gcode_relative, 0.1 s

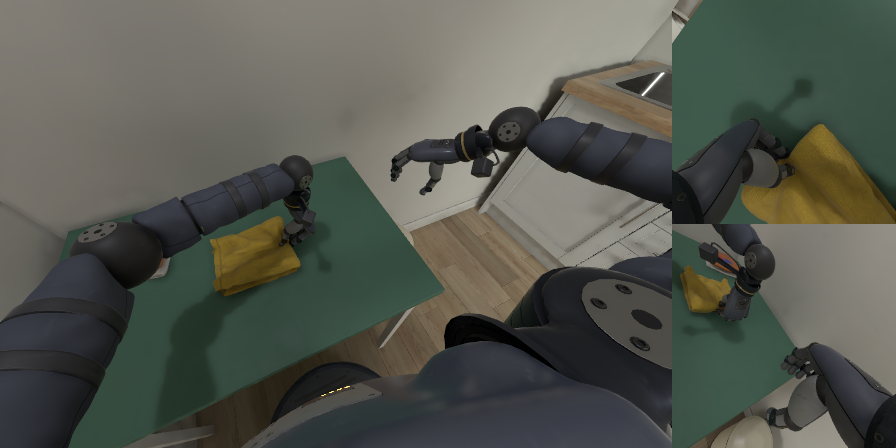R 446 -368 164, 14 10 -98, 80 58 17, 60, tips 15 9 124, 21 84 125, 4 84 125, -13 84 122, -27 87 109. L 495 -44 23, 4 69 -72, 4 72 70, 0, tips 15 -37 125, 21 -52 126, 3 -49 125, -13 -47 122, -27 -49 109. Base. Head -23 52. Camera 119 -30 560, 56 -24 -79, -40 -92 0

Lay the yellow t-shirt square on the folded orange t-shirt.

T2 G91 G1 X0.2 Y0.3 Z1.5
T2 M100 (index) 0.2 1.1 0.1
